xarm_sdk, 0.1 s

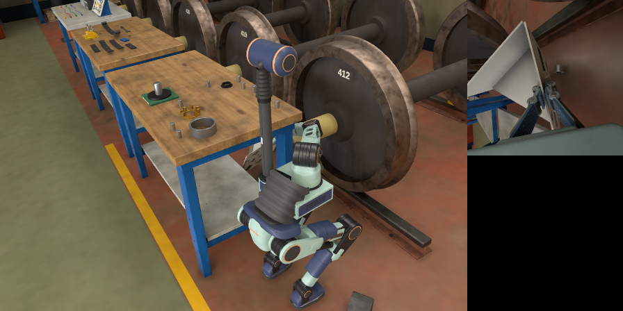R 360 716 372, 40 57 -72, 9 -80 -59, 2. Base. Camera -941 -1036 1730, 42 72 -55, 83 -56 -9
arm.set_servo_cartesian([360.1, 716.3, 372.2, -140.7, -21.8, -10.9])
arm.set_gripper_position(15)
base.move(0.0, 0.0, 0.0)

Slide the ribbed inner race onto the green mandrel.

arm.set_servo_cartesian([364.5, 722.5, 357.2, -139.8, -19.0, -12.6])
arm.set_gripper_position(0)
